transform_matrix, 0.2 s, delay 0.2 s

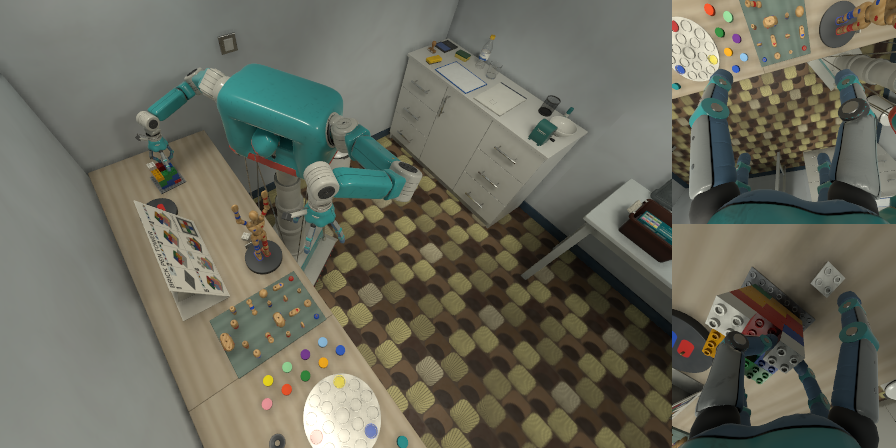R 154 -579 97, 10 3 -99, -83 55 -7, 25, tips 0 -18 121, 75 0 122, 0 21 121, -85 0 118. L 430 352 517, 0 0 -100, -2 -100 0, 126, tips 0 73 123, 73 0 123, 0 -73 123, -73 0 123. Base. Camera 887 543 1321, -52 -16 -84, -39 92 7
right matrix: -0.548 -0.830 0.102 0.154 -0.832 0.554 0.031 -0.579 -0.082 -0.068 -0.994 0.097; gripper: 0.025; thumb: 0.000 -0.018 0.121; index: 0.075 0.000 0.122; middle: 0.000 0.021 0.121; ring: -0.085 0.000 0.118
left matrix: 1.000 -0.015 -0.001 0.430 -0.015 -1.000 -0.005 0.352 -0.001 0.005 -1.000 0.517; gripper: 0.126; thumb: 0.000 0.073 0.123; index: 0.073 0.000 0.123; middle: 0.000 -0.073 0.123; ring: -0.073 0.000 0.123
base: 0.000 0.000 0.000

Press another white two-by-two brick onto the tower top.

right matrix: -0.552 -0.829 0.094 0.153 -0.830 0.557 0.038 -0.580 -0.084 -0.057 -0.995 0.100; gripper: 0.029; thumb: 0.000 -0.021 0.121; middle: 0.000 0.023 0.121
left matrix: 1.000 -0.015 -0.001 0.431 -0.015 -1.000 -0.003 0.350 -0.001 0.003 -1.000 0.518
